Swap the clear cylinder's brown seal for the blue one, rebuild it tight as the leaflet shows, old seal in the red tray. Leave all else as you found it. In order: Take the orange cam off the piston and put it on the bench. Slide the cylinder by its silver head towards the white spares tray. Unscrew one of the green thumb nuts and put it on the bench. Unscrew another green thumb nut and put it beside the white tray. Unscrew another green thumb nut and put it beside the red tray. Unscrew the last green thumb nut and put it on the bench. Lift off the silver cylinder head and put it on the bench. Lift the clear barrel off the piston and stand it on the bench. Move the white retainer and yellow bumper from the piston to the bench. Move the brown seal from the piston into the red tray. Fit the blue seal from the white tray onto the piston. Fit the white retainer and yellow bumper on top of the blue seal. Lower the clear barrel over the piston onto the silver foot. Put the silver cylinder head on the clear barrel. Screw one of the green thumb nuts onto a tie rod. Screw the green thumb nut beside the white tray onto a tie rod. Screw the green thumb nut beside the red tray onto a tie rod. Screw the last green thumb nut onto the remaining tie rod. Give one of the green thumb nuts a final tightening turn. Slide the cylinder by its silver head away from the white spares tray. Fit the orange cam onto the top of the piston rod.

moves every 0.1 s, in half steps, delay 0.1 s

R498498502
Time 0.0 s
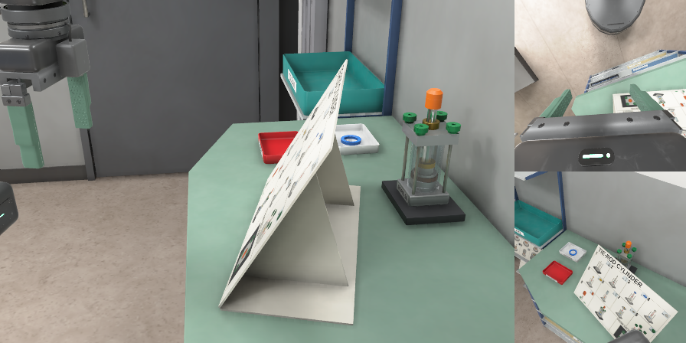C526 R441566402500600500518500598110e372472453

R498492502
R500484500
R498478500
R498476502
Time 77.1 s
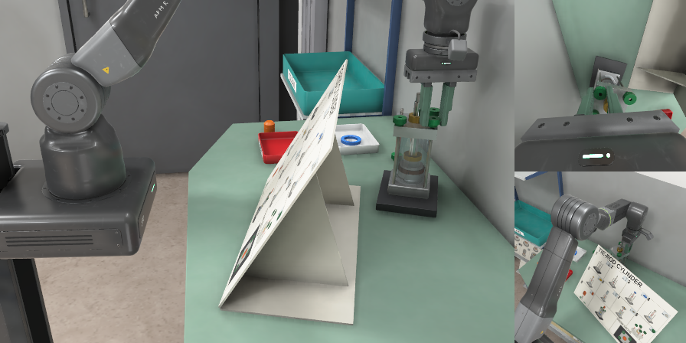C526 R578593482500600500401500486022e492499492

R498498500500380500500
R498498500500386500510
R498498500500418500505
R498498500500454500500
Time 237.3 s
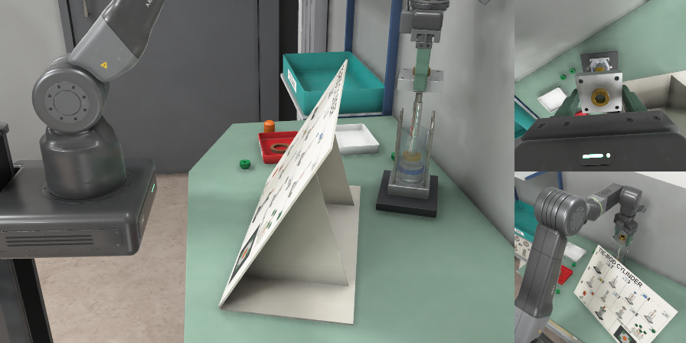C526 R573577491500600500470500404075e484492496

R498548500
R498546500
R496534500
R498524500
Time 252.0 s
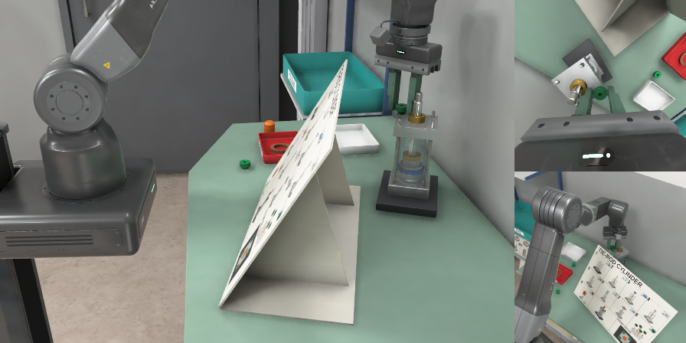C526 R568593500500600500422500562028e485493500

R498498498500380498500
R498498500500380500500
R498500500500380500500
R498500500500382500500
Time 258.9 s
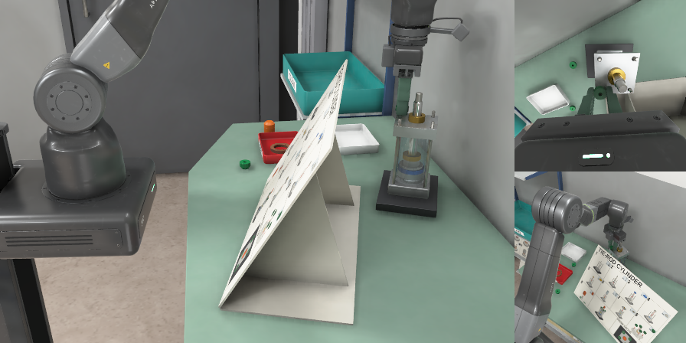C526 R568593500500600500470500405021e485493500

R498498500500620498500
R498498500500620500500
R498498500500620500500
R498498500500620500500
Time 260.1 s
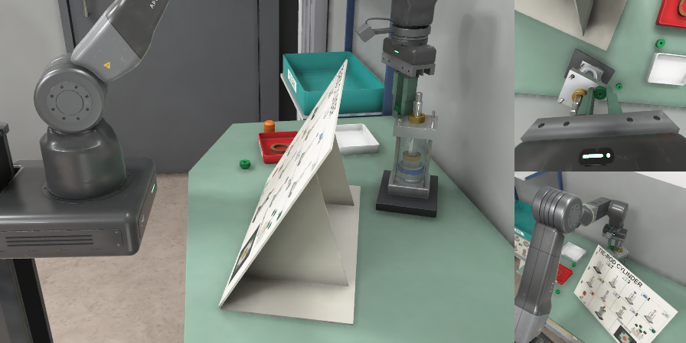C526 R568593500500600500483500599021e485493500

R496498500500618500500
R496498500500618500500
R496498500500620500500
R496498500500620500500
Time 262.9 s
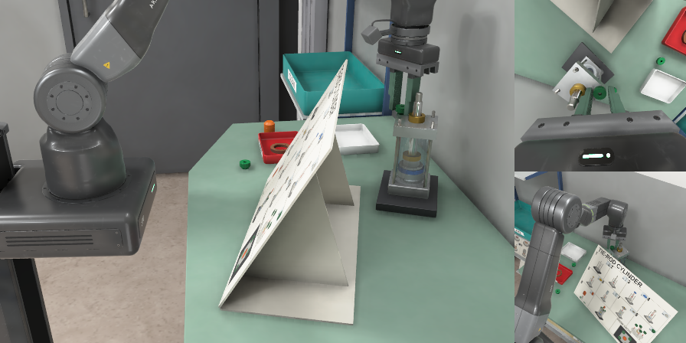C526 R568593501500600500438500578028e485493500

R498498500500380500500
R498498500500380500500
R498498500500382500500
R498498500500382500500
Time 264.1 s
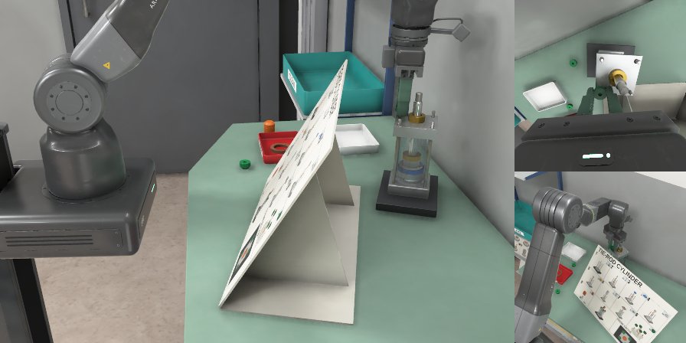C526 R568594500499600500485500401022e485494500

hold
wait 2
R498498500500550498500
R498498500500600498500
R498498500500618500500
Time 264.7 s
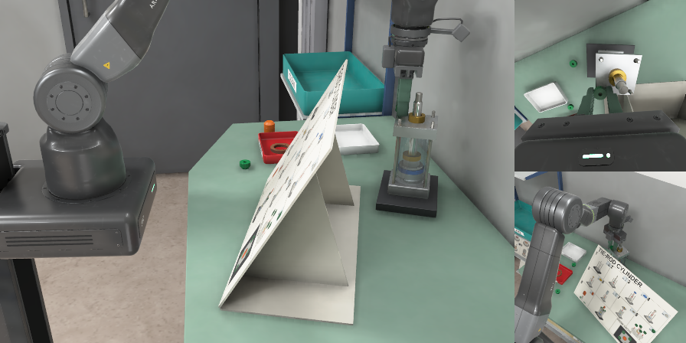C526 R568594500500600500472500404022e485493500

R498498500500620500500
R498498500500620500500
R498498500500620500500
R498498500500620500500
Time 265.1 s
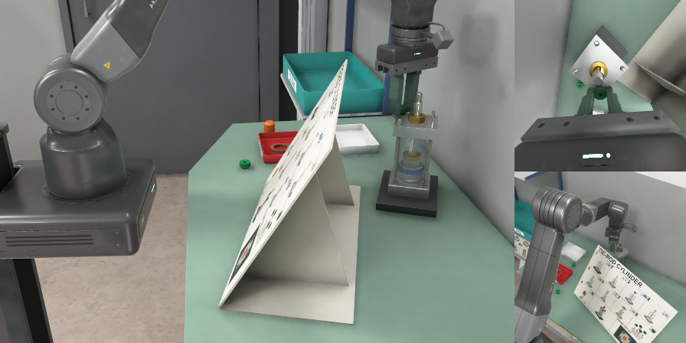C526 R568594500500600500408500461022e485493500

R498498500500618500500
R498498500500618500500
R498498500500620500500
R498498500500620500500
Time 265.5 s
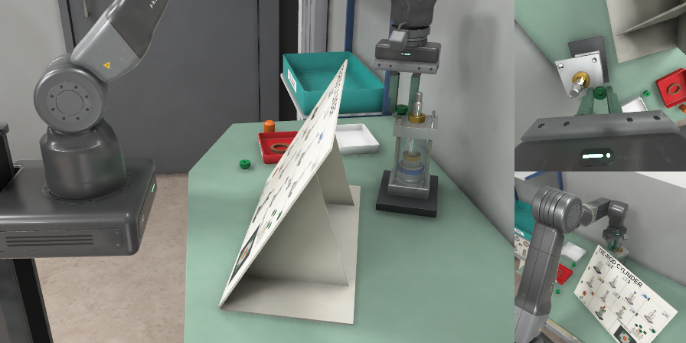C526 R568594500500600500412500548022e485493500

R498498500500620500500
R496498500500620500500
R496498500500620500500
R496498500500620500500
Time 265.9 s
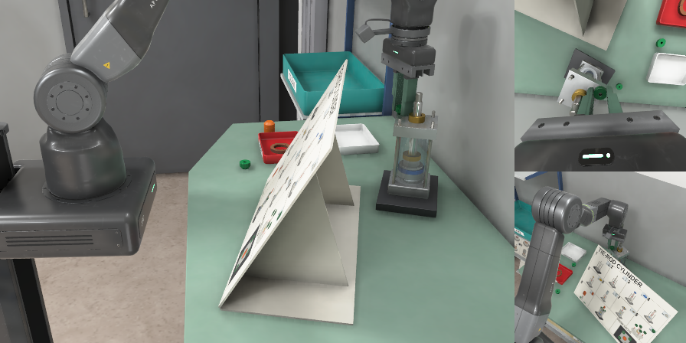C526 R568594500500600500483500599022e485493500

R496498500500618500500
R496498500500618500500
R496498500500620500500
R496498500500620500500
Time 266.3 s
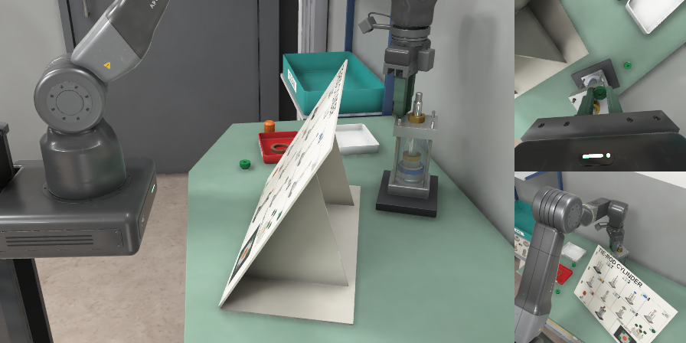C526 R568594500500600500566500575022e485493500

R498498500500620500500
R498498500500620500500
R498498500500620500500
R498498500500620500500
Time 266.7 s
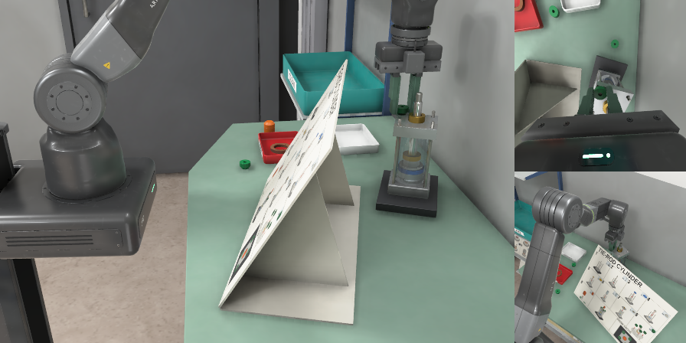C526 R568594500500600500600500495022e485494500

R498498500500614500510
R498498500500594500506
R498498500500560500500
R498498500500486498500
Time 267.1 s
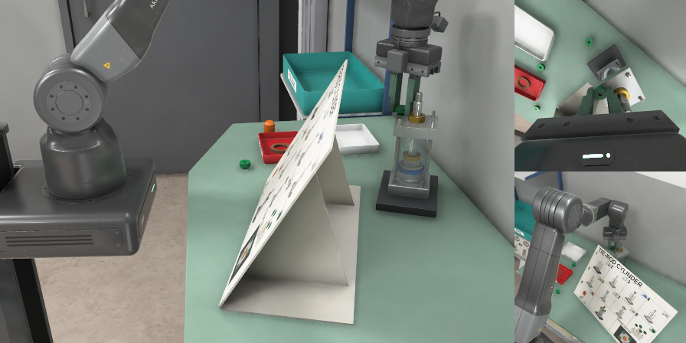C526 R568594500499600500565500424022e485494500

R498498500500418498500
R498498500500386500500
R498498500500380500500
R498498500500380500500
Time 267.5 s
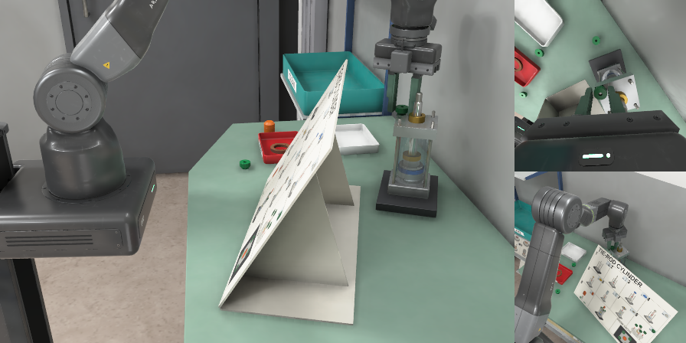C526 R568594500500600500590500457028e485493500

R498498500500380500500
R498498500500380500500
R498500500500382500500
R498498500500382500500
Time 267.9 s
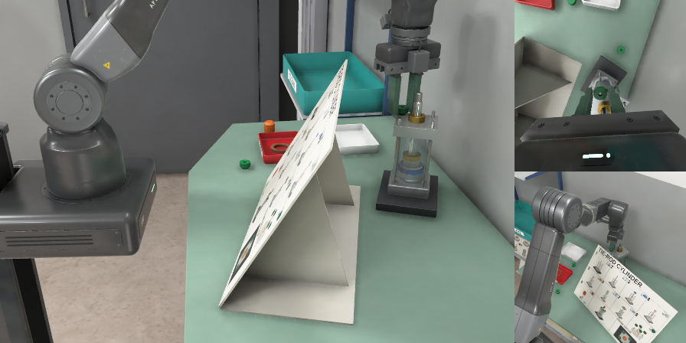C526 R568594501500600500590500544028e485493500

R498498500500380500500
R498498498500380500500
R498498498500388500472
R498498500500426500500
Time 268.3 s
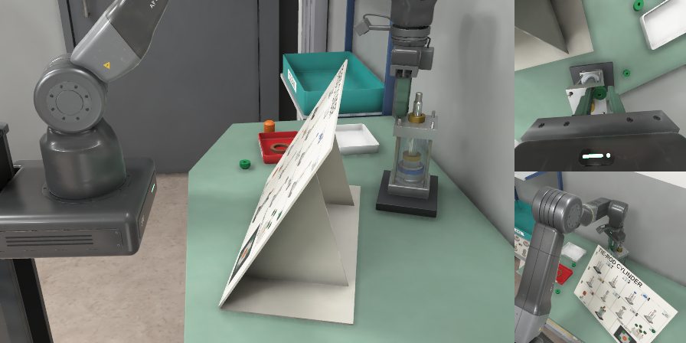C526 R568594500500600500522500598028e485493500

R498500500500478500500
R498500500500542500500
R498498500500592500500
R498498500500614500500
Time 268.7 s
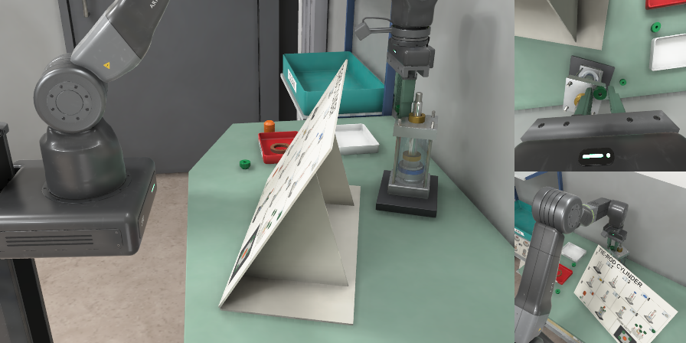C526 R568594500500600500503500600028e485494500

R496498500500618500500
R498498500500620500500
R498498500500620500500
R498498500500620500500
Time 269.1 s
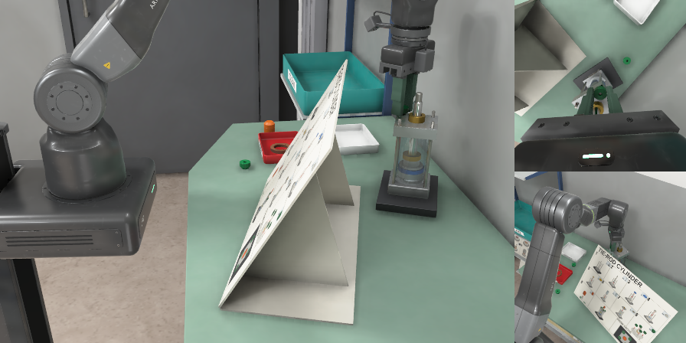C526 R568594500499600500579501561022e485494500

R498498500500620500500
R498498500500620500500
R498498500500620500500
R498498500500618500500
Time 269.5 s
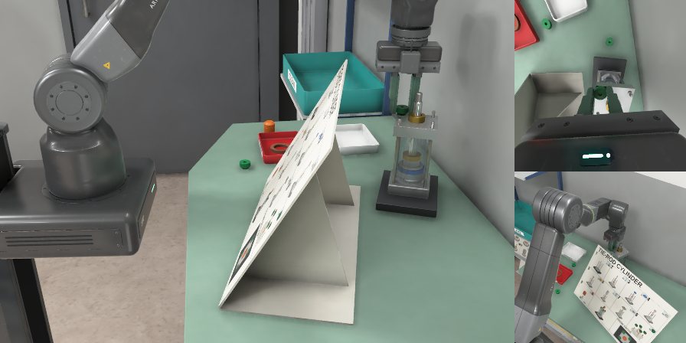C526 R568594500500600500597500476022e485494500

R498498500500612500500
R498498500500574500500
R498498500500532500500
hold
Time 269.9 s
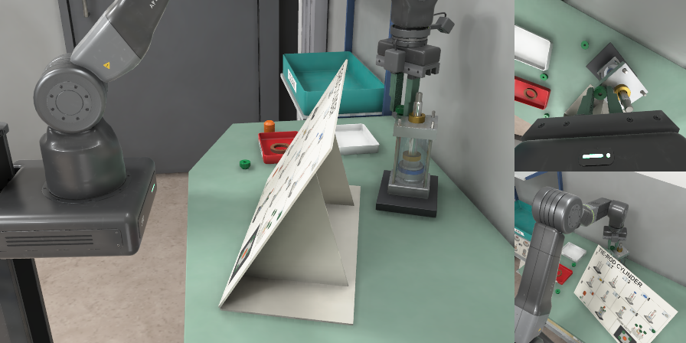C526 R568594500500600500555500416022e485493500

hold
R498498500500500500510
R498498500500500500505
hold
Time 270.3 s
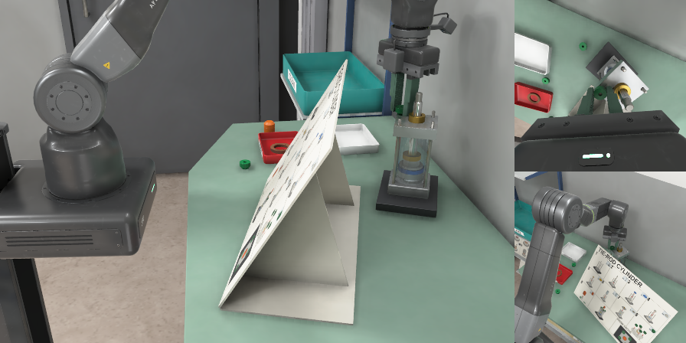C526 R568594500500600500551500414022e485493500

hold
hold
hold
R498496500
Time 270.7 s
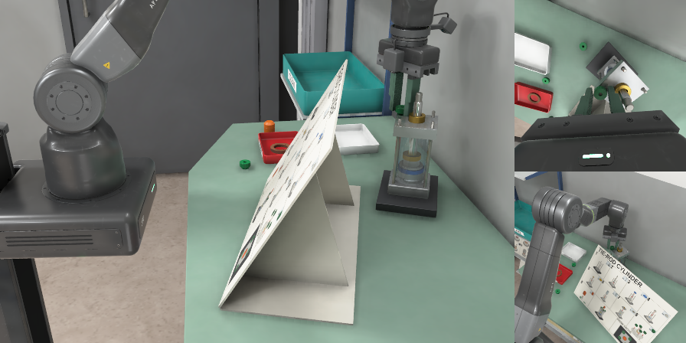C526 R568594500500600500551500414027e485493500

R498480500
R496464502500498500508
R484464516500490500500
R472476535500476500500
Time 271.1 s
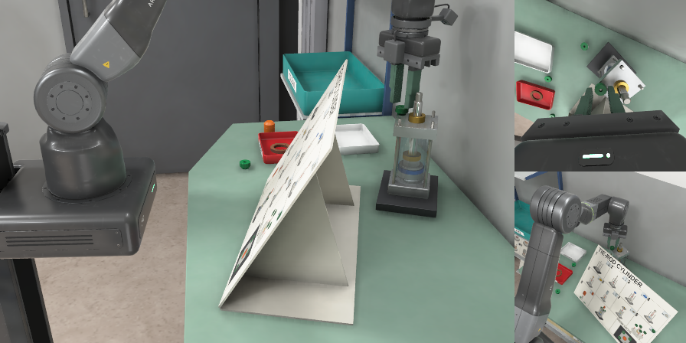C526 R568589501500600500553500415027e484492500

R460488550500446500500
R455500557500420500500
R455510561500404500500
R453516559500398500500
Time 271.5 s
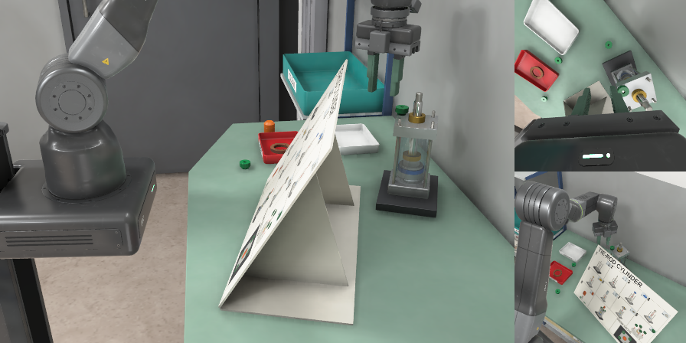C526 R559587512500600500585500447035e477488504

R455520557500396500500
R455526557500396500500
R457532555500396500500
R458536553500396500500
